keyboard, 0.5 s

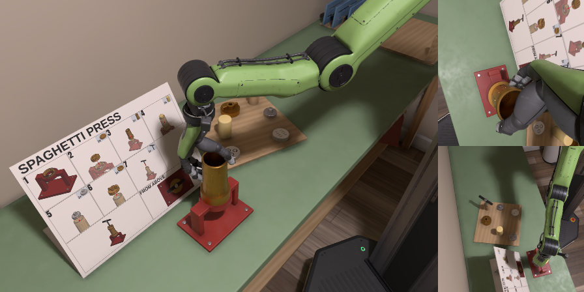R -14 601 569, 58 81 0, -81 58 5, 72, tips 15 4 125, 21 91 125, 4 91 125, -13 86 122. Base. Camera 796, 0 68 73, 100 1 0

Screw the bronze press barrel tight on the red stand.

> w1 e13 x16
